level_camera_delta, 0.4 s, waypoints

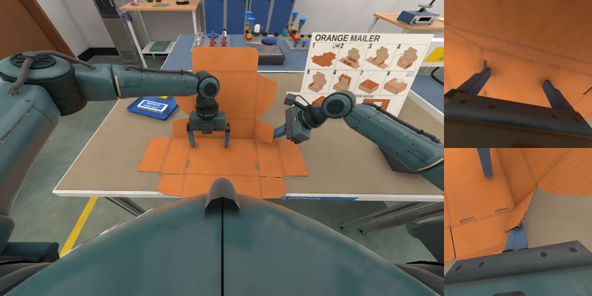R 178 401 371, -54 81 24, 15 -19 97, 0. L -45 425 352, 0 99 -17, 100 0 -2, 110. Base. Head 0 52. Camera 1241, 0 79 62, 100 0 0

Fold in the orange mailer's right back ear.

R442508481510507482500 L500508500500500499501 B500500500
